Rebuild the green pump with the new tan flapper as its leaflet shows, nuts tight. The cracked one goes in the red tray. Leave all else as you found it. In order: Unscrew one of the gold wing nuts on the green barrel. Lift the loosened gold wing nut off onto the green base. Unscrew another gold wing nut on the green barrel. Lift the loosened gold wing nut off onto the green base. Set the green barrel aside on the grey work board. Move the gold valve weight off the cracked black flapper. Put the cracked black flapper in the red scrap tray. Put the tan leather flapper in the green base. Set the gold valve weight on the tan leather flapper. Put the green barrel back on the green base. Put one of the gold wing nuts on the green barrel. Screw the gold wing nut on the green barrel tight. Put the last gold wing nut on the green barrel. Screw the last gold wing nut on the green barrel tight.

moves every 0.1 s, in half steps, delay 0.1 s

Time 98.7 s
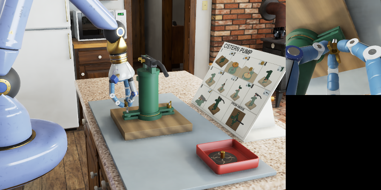C518 R482594520512599504425507566013t500487646i513508646m487507646e423480481

R503508507
R501508506
R502510502
R500510498t500506497m511497494
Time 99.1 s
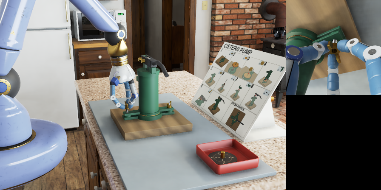C518 R482596521512599504425507566013t500487646i513508646m487507646e424481483

R500510498
R500508498
R500506498
hold
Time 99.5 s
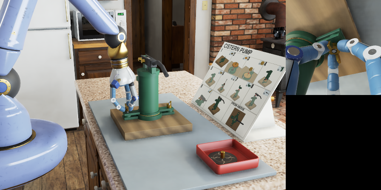C518 R482598521512599504425507566013t500487646i513508646m487507646e425481483

hold
hold
Rt500503499i494496497m506499498
Rt500499500i500499500m501500500
Ri501500500m499500500
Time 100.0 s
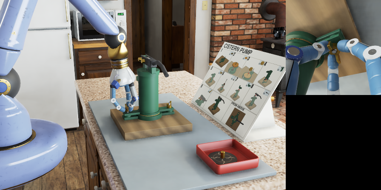C518 R482598521512599504425506566014t500486646i513508646m486507646e425481483

Rt500499500i501501500m499501500
Rt500498500i502501500m499502500
Rt500497500i502502500m498502500
Rt500489500i507504500m492505500
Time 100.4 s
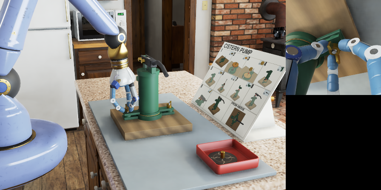C518 R482598520512599504425507566019t500484646i516509647m484508646e425482483

R500498502498502500500t500483500i511506500m486509499
R500498514486514496500t500482500i515508500m483511499
R500498528475528494500t500488500i512507500m489507500
R498502536469536491500
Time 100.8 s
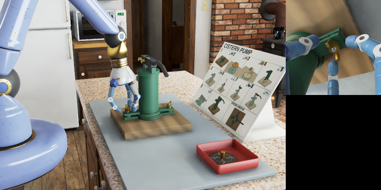C518 R482598523514599493432514572055t500464646i529517647m468518646e426483488

R501506533471536489500
R501506518481522493500
hold
hold
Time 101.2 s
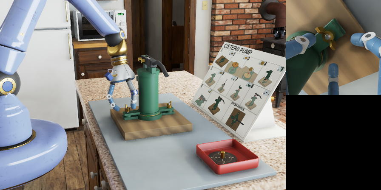C518 R482599527516596477446528579060t500462646i533519647m467519646e427487498

hold
R477500490
R456502483
R447500492
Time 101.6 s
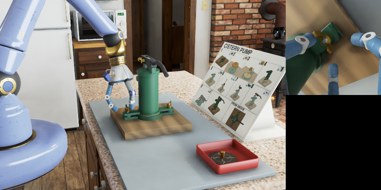C518 R479599526516596477445528579060t500462646i533519647m467519646e426486497

R450500510
R469500532t500502500
R493502543t500503500
R520502540t500504500
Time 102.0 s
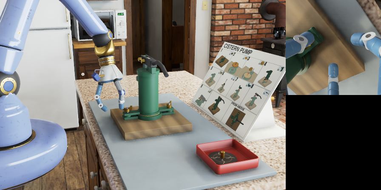C518 R471599530516596477446528579062t500459647i533519647m467519646e422485498

R538500526
R550500504t500504500
R549500485
R530500466t500499500
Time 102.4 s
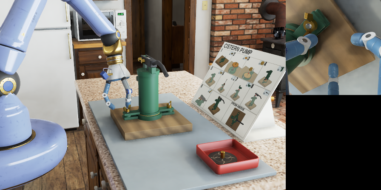C518 R480599532515596477446528579057t500467646i533519647m467519646e427488500

R507500457t500497500
R480500460t500495501
R462500472t500493501
R451500492t500494501
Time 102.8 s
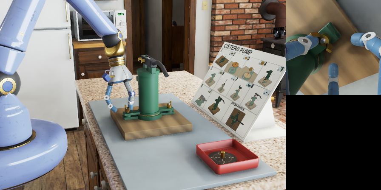C518 R478599525516596477445528579060t500462647i533519647m467519646e425485496

R450500512t500497500
R469500532
R494500542t500503499
R521500538t500505499
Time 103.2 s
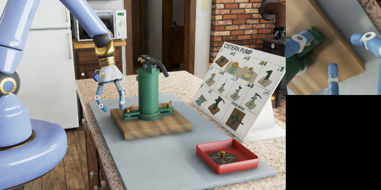C518 R471599529516596477446528579064t500457647i533519647m467519646e422484496

R538500526t500506499
R548500505t500506499
R549502485t500503500e516508504
R530500466
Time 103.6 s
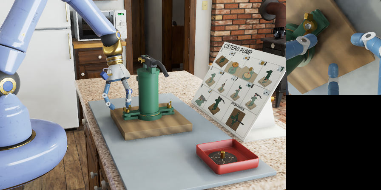C518 R480600532515596477446528579057t500466645i533519647m467519646e427488500

R504500458t500497501
R480500460t500495501
R462500472t500494502
R451500492t500494502
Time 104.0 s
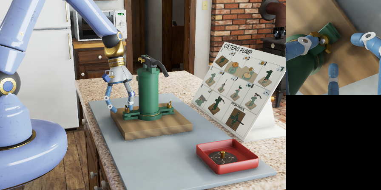C518 R478600525516596478445528579060t500462647i533519647m467519646e424485496

R451500513t500497501
R471500532
R494500542t500503499
R521500538
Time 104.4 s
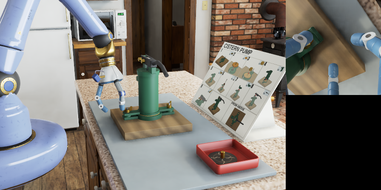C518 R472600530516596477446528579064t500457648i533519647m467519646e423485498

R540500526t500506498
R550500506t500505499
R549502485t500503499
R528500464
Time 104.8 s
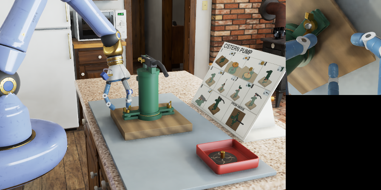C518 R480600532515596477446528579058t500466646i533519647m467519646e427488500

R505500456
R480500460t500495501
R460500474t500494502
R450500494t500494502
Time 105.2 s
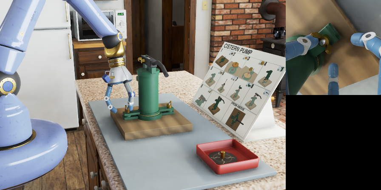C518 R478600525516596478445528579060t500462646i533519647m467519646e425485496

R451500515
R470500534
R496500542t500503499
R522500538t500504499
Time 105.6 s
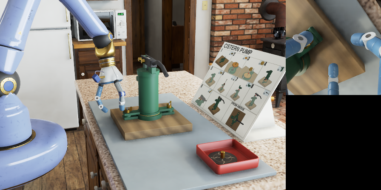C518 R471600529516596477446528579063t500457648i533519647m467519646e422485497

R541500524t500506499
R548500503
R547502485t500503499
R526502466t500499500
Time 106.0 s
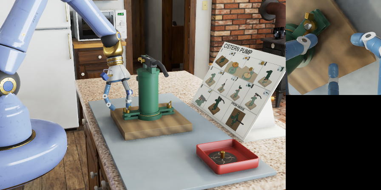C518 R479600533515596477446528579058t500465646i533519647m467519646e427488501

R504500460
R494498471t500495501
Rt500494502
R499500496t500494501
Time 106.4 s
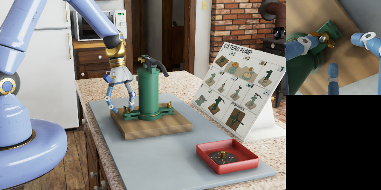C518 R481600527516596477445528579058t500466646i533519647m467519646e427487498

Rt500495501
R499500496t500495501
R495500495
R490500496500502500500
